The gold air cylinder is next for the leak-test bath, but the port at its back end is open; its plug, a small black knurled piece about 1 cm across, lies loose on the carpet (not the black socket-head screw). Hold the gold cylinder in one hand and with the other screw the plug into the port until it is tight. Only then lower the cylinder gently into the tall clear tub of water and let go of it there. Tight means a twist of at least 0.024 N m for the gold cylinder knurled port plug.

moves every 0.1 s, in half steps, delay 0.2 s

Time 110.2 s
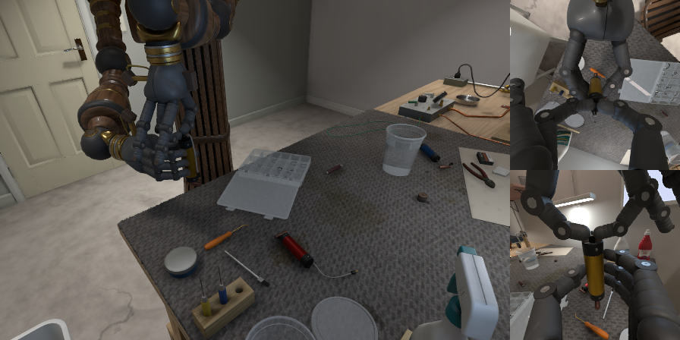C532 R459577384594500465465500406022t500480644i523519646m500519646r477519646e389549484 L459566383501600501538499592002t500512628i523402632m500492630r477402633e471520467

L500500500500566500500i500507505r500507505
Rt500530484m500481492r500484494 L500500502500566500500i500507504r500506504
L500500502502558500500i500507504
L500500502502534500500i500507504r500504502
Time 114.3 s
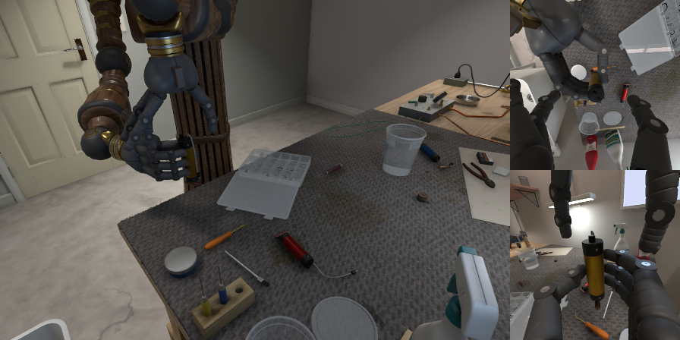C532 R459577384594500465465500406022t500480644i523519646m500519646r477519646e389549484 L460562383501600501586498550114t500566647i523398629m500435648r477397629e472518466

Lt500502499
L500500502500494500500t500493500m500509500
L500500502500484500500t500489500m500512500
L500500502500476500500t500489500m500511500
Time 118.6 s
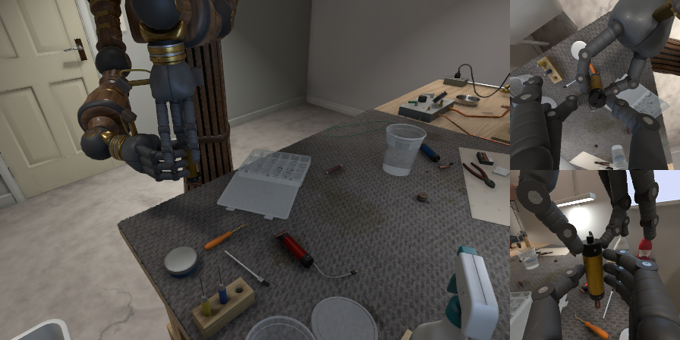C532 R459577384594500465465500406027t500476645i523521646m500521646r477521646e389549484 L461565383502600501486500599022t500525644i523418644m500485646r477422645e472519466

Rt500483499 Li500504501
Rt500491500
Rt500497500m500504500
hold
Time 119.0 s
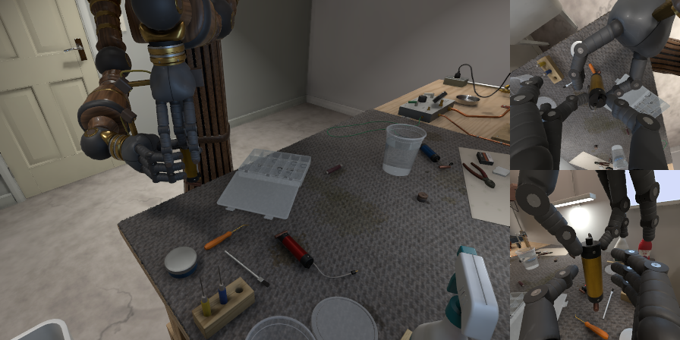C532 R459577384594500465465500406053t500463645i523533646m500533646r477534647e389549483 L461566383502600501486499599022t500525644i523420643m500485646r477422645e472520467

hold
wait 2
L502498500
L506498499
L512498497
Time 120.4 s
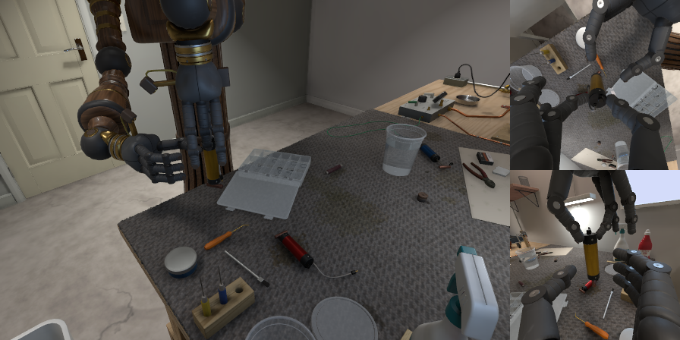C532 R459577384594500465465500406056t500462645i523535646m500536646r477536646e389549484 L475565379502600501486499599022t500525644i523422644m500485646r477422645e479517464

L592502547
L591502555494500501500
L586502558488500499500
L584502560484500498500
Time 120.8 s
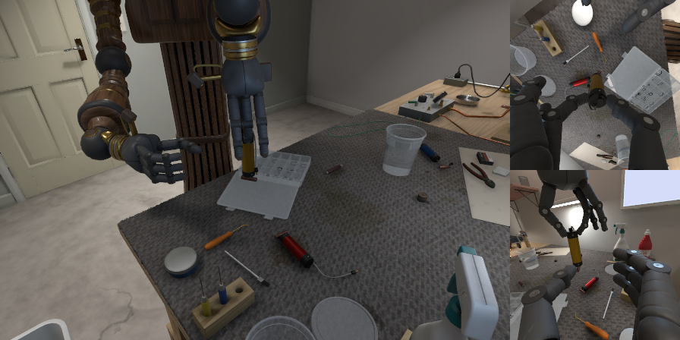C532 R459577384594500465465500406056t500462645i523535646m500536646r477536646e389549484 L494565387501600500486500599022t500525644i523422644m500485646r477422645e489527469

L586502562482500498500
L590502566484500498500t500491497i500501501m500516493
L594502565490500499500
L594502563496500498500
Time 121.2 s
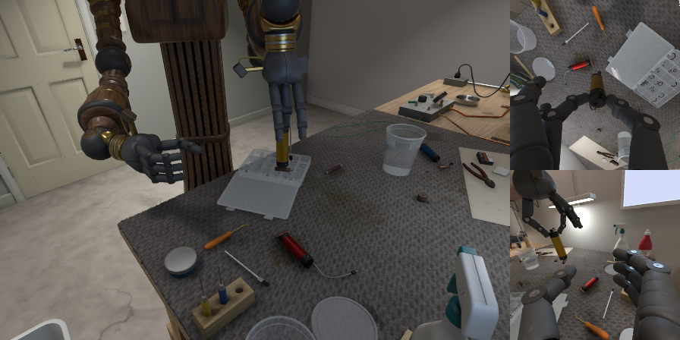C532 R459577384594500465465500406056t500462645i523535646m500536646r477536646e389549483 L513566400502599487486514598022t500525644i523422644m500485646r477422645e503544483

L594504563502500500500t500489497m500518492
L592504561506500501500t500488496m500519491
L592502561508500501500
L594502563512500503500t500487496m500520491
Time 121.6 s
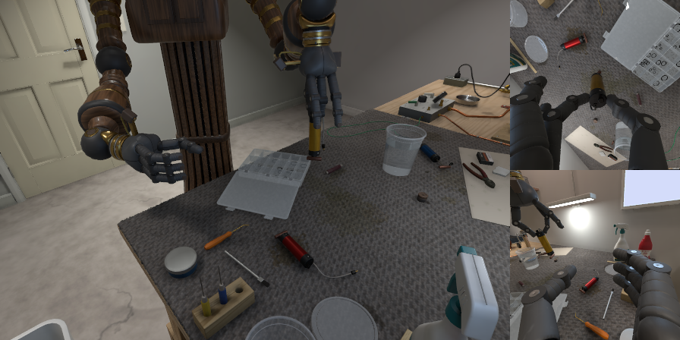C532 R460577384594500465465500406056t500462645i523535646m500536646r477536646e389549483 L534567414503599484486516598022t500525644i523422645m500485646r477423645e524550498

L594502563516500502500m500521491
L594502561516500502500t500486496
L594502561514500502500
L594502563510500501500t500487496m500520491
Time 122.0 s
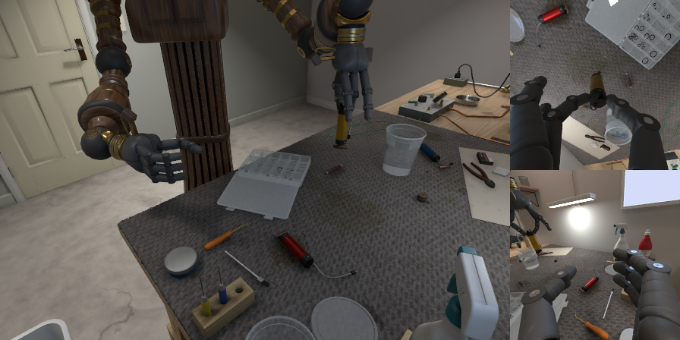C532 R460577384594500465465500406056t500462645i523535646m500536646r477536646e389549483 L554568428501600494486506599022t500525644i523423645m500486646r477423645e544544509

L594502563t500488497m500519492
L594502561502500500500
L596500559t500489497m500517492
L593500555t500490497m500516493
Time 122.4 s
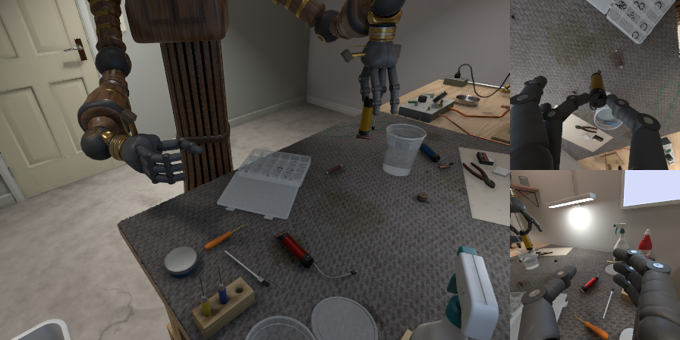C532 R460577384594500465465500406056t500462645i523535646m500536646r477536646e389549483 L575569441501600500486500599022t500526645i523423645m500486646r477423645e560533522

L589500550m500515493
L582498545t500491497m500515494
L571498538t500490497m500514494
L562498533
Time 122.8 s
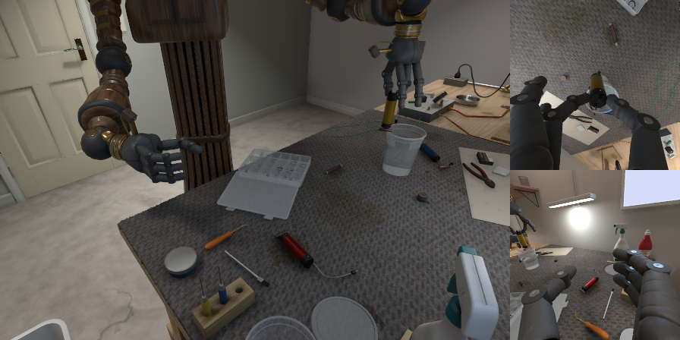C532 R460577384594500465465500406056t500462645i523535646m500536646r477536646e389549483 L595569453500600500486500599022t500526645i523423645m500486646r477423645e571519534

L552498528t500489497m500515494
L543498523
L532498518
L524498513
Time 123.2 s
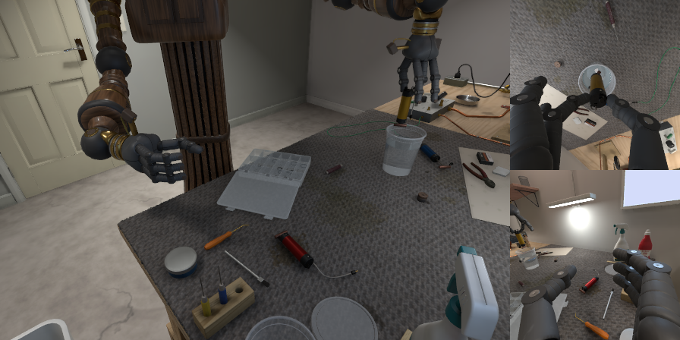C532 R460577384594500465465500406056t500462645i523535646m500536646r477536646e389549483 L608569460500600500486500599022t500526645i523423645m500486646r477423645e575510539

L515498510
L511498507
hold
Lt500490497m500514494
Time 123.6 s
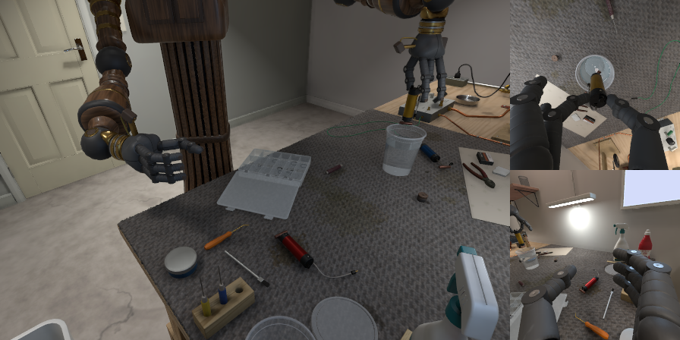C532 R460577384594500465465500406056t500462645i523535646m500536646r477536646e389549484 L613569462500600500486500599022t500526645i523423645m500486646r477423645e576508540

hold
hold
hold
hold
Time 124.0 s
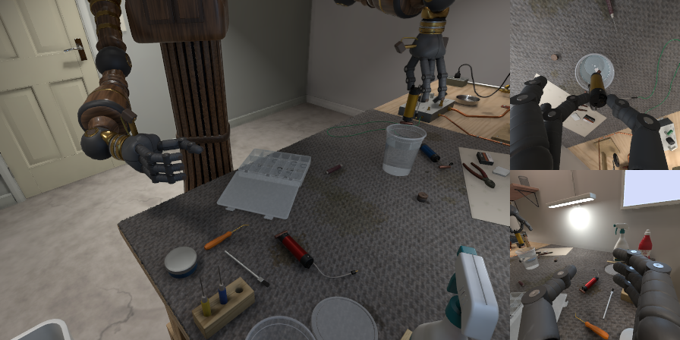C532 R460577384594500465465500406056t500462645i523535646m500536646r477536646e389549484 L614569463500600500486500599022t500526645i523423645m500486646r477423645e576508540

hold
hold
hold
hold
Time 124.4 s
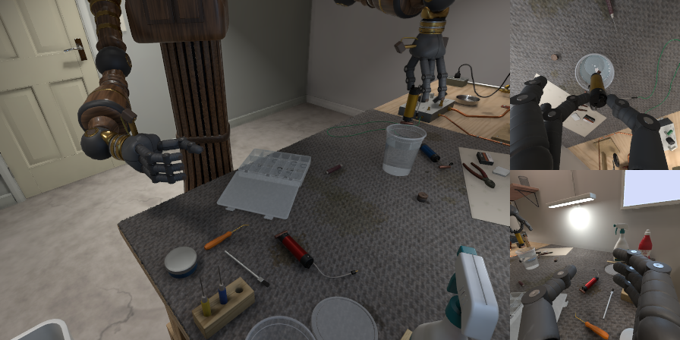C532 R460577384594500465465500406056t500462645i523535646m500536646r477536646e389549484 L614569463500600500486500599022t500526645i523423645m500486646r477423645e576508540

hold
L500506502
L500516502
L500522502
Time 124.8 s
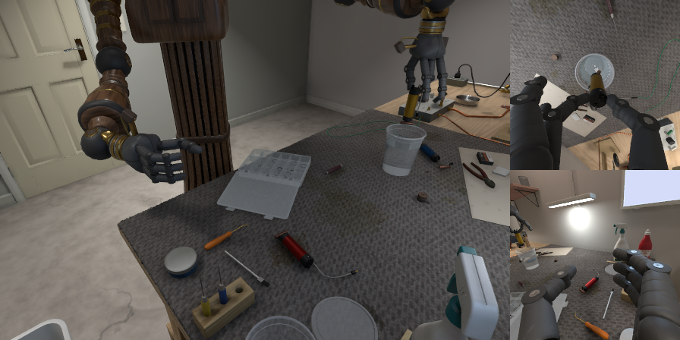C532 R460577384594500465465500406056t500462645i523535646m500536646r477536646e389549484 L614569462501600500486500599022t500526645i523423645m500486646r477423645e576508540

L502522500
L502524500
L500528500
L500534500
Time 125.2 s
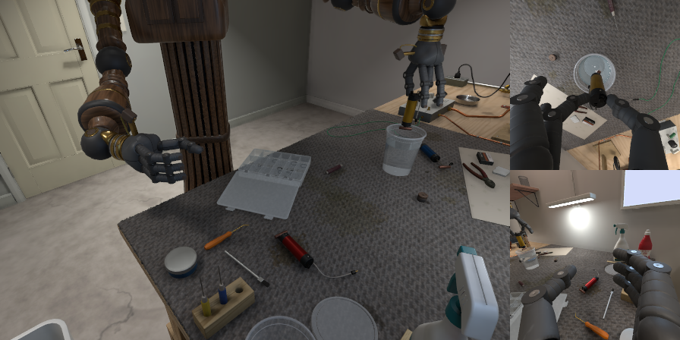C532 R460577384594500465465500406056t500462645i523535646m500536646r477536646e389549484 L614574463500600500486500599022t500526645i523423645m500486646r477423645e575511539

L500538502
L500540500
L500542500
L498542500
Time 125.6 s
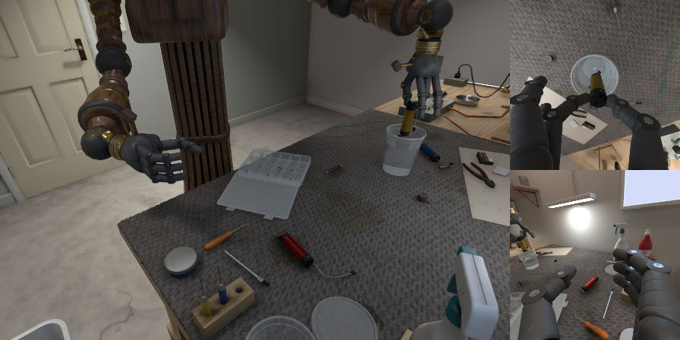C532 R460577384594500465465500406056t500462645i523535646m500536646r477536646e389549484 L614582463500600500486500599022t500526645i523423645m500486646r477423645e573516538

L498542502
L500540500
L500542500
L500540500
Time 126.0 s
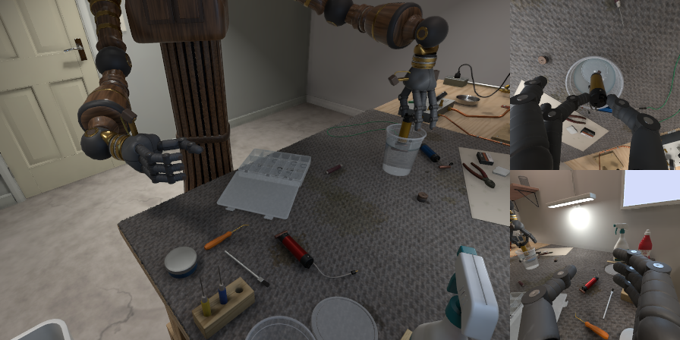C532 R460577384594500465465500406056t500462645i523535646m500536646r477536646e389549484 L614592463500600500486500599022t500526645i523423645m500486646r477423645e570522535

L500538500
L500536500
L500532502
L498526500
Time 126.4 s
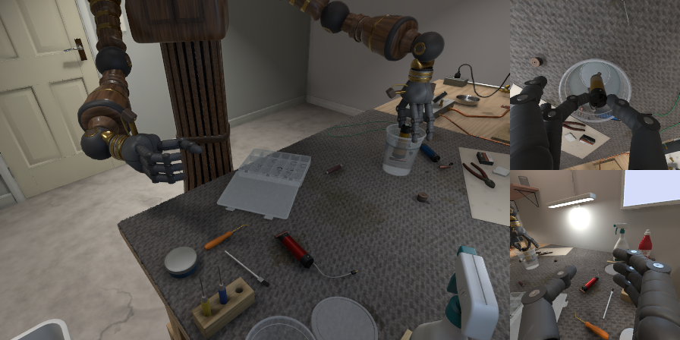C532 R460577384594500465465500406056t500462645i523535646m500536646r477536646e389549484 L614601462500600500486500599022t500526645i523423645m500486646r477423645e567527532

L498522502
L498518500
L500514500
L502510500
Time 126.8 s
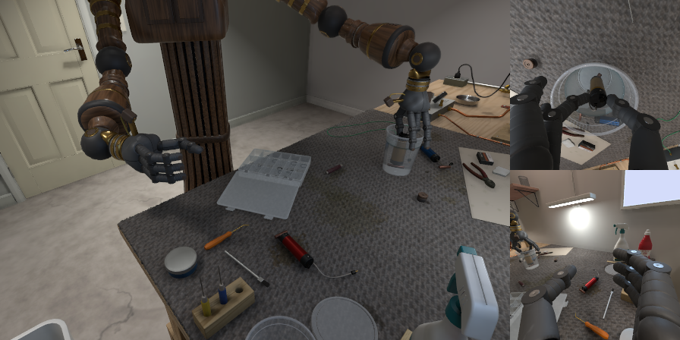C532 R460577384594500465465500406056t500462645i523535646m500536646r477536646e389549484 L614607463500600500486500599022t500526645i523423645m500486646r477423645e564531530

L500506502
L498504500m500515494
L498504502
hold
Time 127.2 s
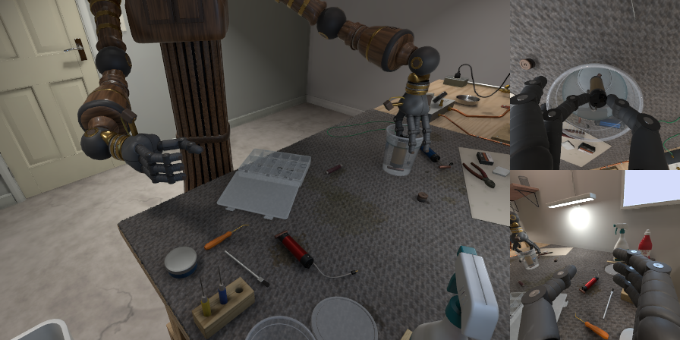C532 R460577384594500465465500406056t500462645i523535646m500536646r477536646e389549484 L614609463501600500486500599022t500526645i523423645m500486646r477423645e563532529

L500502502
hold
hold
Li500497499m500513495r500497499
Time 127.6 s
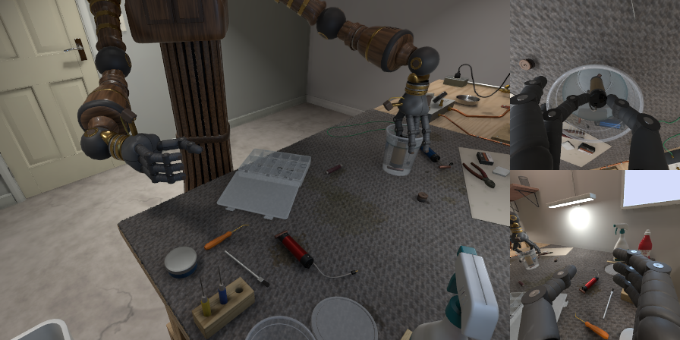C532 R459577384594500465465500406056t500462645i523535646m500536646r477536646e389549484 L614609463501600500486500599022t500526645i523423645m500486646r477423645e563532529

Lt500494499i500488494m500504498r500488494
Lt500498500i500483490m500494500r500486492
Lt500499500i500480487m500491500r500479486
Li500487491m500492500
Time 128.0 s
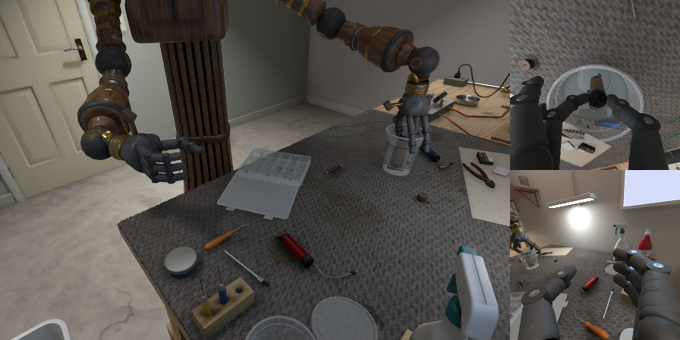C532 R459577384594500465465500406056t500462645i523535646m500536646r477536646e389549484 L614609463501600500486500599023t500526645i523416642m500485646r477416642e563532529

Li500491493m500493501
Lt500501501m500497501
L500498500r500498498
hold
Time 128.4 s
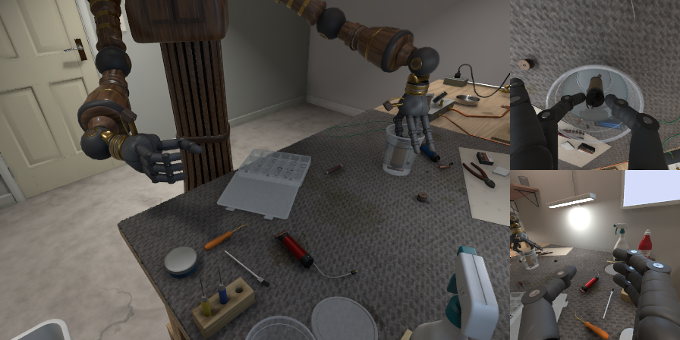C532 R459577384594500465465500406056t500462645i523535646m500536646r477536646e389549484 L614609463500600501486500599029t500524644i523399631m500478646r477399631e563532529

L500498500i500499499m500498500r500498498
L500496500
L500494500t500501500r500497497
L500492500
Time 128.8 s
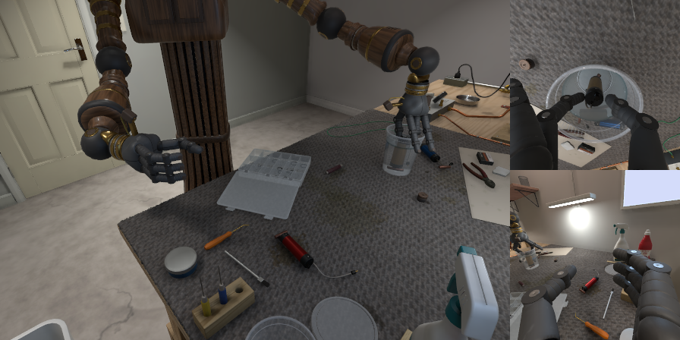C532 R460577384594500465465500406056t500462645i523535646m500536646r477536646e389549484 L614609463501600500486500599031t500525645i523398630m500477647r477400631e563532529

L500488500
L500482502m500501500
L500478502t500499500
L500472502
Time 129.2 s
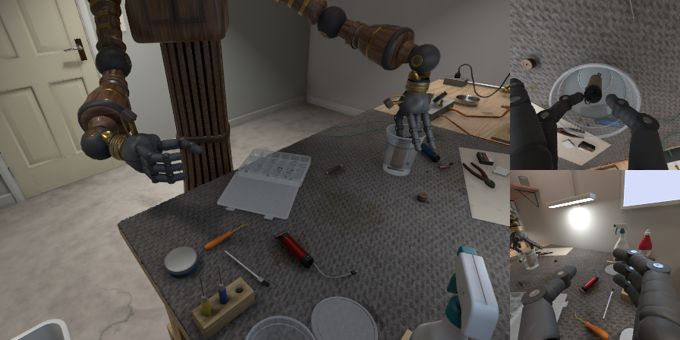C532 R460577384594500465465500406056t500462645i523535646m500536646r477536646e389549484 L614607463500600500486500599033t500526645i523399630m500475647r477399631e564531530

L500464500
L500454500
L500444500
L498442502
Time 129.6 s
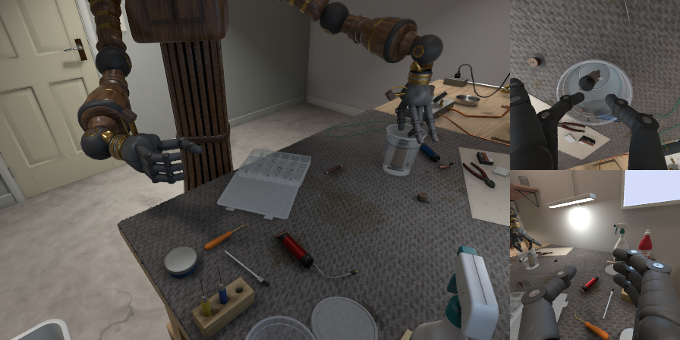C532 R460577384594500465465500406056t500462645i523535646m500536646r477536646e389549484 L614600463501600500486500599031t500525645i523399630m500476647r477399631e566528532

L498448500
L500458500
L500464500
L500476500
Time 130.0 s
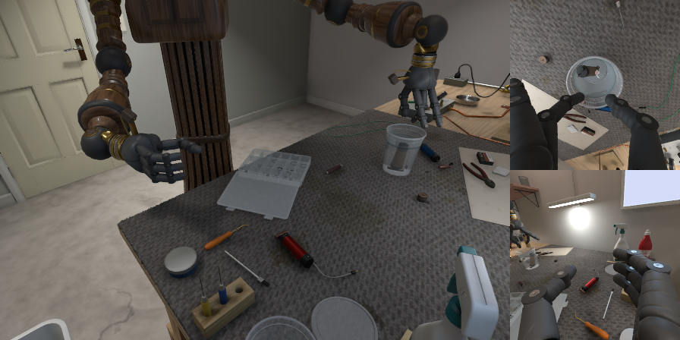C532 R459577384594500465465500406056t500462645i523535646m500536646r477536646e389549484 L614589463501600500486500599031t500525645i523399630m500476647r477399631e570522536

hold
L500498502
hold
hold
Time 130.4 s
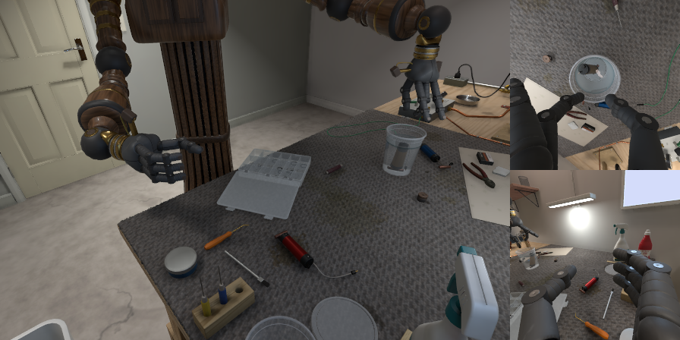C532 R459577384594500465465500406056t500462645i523535646m500536646r477536646e389549484 L614585463501600500486500599031t500525645i523399630m500476647r477399631e572519537

hold
hold
hold
hold
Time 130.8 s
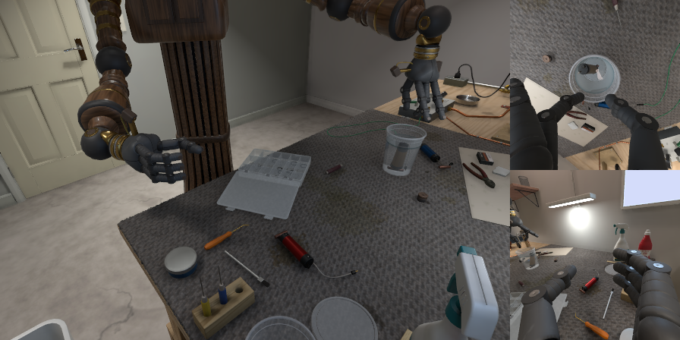C532 R460577384594500465465500406056t500462645i523535646m500536646r477536646e389549484 L614585463500600500486500599031t500525645i523399630m500476647r477399631e572518537

hold
hold
hold
hold
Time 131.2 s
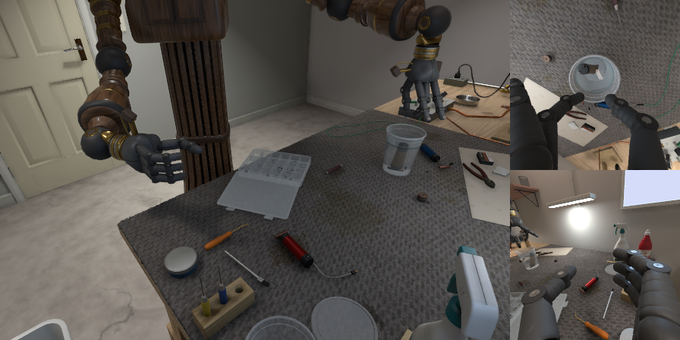C532 R460577384594500465465500406056t500462645i523535646m500536646r477536646e389549484 L614585463501600500486500599031t500525645i523399630m500476647r477399631e572518537

hold
hold
hold
hold
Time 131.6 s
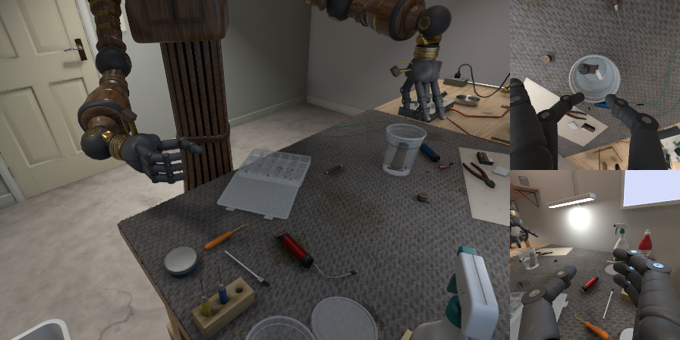C532 R460577384594500465465500406056t500462645i523535646m500536646r477536646e389549484 L614585463501600500486500599031t500525645i523399630m500476647r477399631e572518537

hold
hold
hold
hold
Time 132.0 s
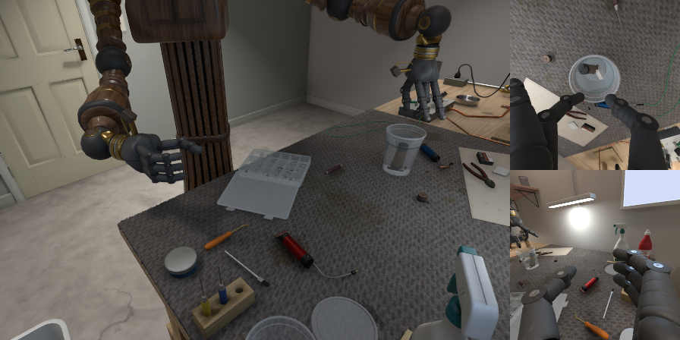C532 R460577384594500465465500406056t500462645i523535646m500536646r477536646e389549484 L614585463500600500486500599031t500525645i523399630m500476647r477399631e572518537

done
